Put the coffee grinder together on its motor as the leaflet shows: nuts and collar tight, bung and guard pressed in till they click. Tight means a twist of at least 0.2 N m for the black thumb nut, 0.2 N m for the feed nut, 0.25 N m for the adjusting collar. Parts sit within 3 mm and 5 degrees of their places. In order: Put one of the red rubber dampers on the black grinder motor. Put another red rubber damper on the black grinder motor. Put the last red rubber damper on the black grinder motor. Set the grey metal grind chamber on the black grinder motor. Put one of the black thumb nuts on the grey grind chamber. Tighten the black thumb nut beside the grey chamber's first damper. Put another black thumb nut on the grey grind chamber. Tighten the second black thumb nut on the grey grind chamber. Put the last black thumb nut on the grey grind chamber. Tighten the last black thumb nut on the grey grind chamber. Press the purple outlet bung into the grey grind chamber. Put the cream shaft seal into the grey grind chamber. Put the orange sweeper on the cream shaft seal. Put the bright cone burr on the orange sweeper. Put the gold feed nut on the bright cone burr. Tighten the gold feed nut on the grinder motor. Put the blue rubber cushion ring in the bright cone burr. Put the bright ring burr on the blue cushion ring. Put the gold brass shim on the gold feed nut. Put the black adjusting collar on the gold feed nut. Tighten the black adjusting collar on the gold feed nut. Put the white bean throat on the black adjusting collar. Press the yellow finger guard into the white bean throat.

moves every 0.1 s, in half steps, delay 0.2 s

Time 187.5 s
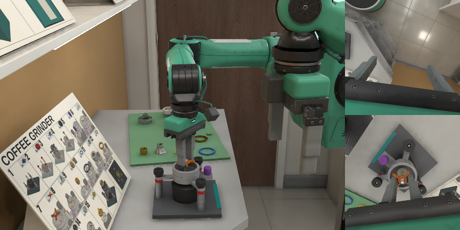C520 R505616484500600501437501422024e509564577 L542566390500600500513500401110e624552379

R502514502
R502512502
R502510502
R502508502
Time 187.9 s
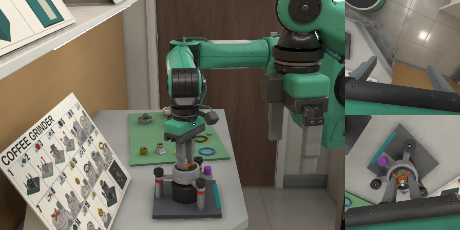C520 R504619484500600501437501422024e508565577 L542566390500600500513500401110e624552379

R502508502
R502508502
R502506502
hold
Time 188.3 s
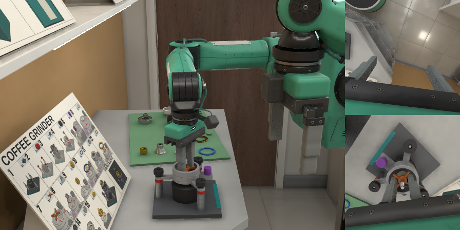C520 R504621484500600501437501422024e508566577 L542566390500600500513500401110e624552379

hold
hold
R502498502498500500515
R502498502500500500504
R502488502
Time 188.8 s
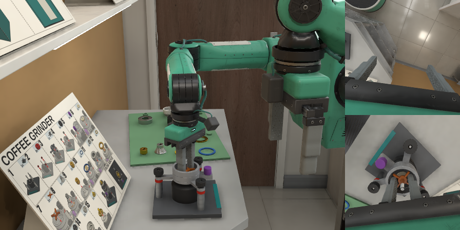C520 R504621484500600500437501422029e508567577 L542566390500600500513500401110e624552379

R502468502
R499444512
R497426530
R489440560
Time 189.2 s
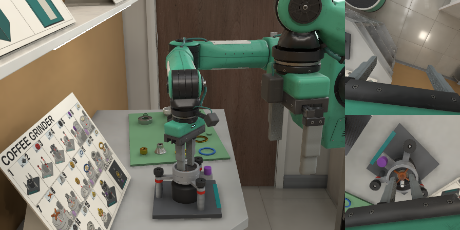C520 R504615485500600501437501422028e508563577 L542566390500600500513500401110e624552379

R480476593
R472510617
R470526625
R472530623500500500510
